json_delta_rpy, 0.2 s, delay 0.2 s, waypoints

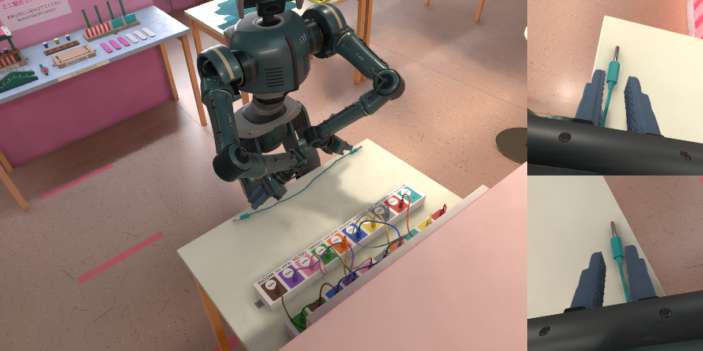R 234 -264 56, -18 -76 -62, -97 23 0, 22. L 221 180 56, 1 78 -62, 100 -1 0, 22. Base. Camera 1120 -735 1119, -63 37 -68, 58 81 -9

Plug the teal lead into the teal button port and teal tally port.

{"right": {"position": {"x": -5.2, "y": -30.0, "z": -34.0}, "rotation": {"roll": 0.7, "pitch": -0.4, "yaw": -0.4}}, "left": {"position": {"x": 1.9, "y": 29.6, "z": -34.1}, "rotation": {"roll": -0.1, "pitch": 0.0, "yaw": 0.0}}, "base": {"forward": 0.1, "left": 0.5, "turn_left": 0.0}}
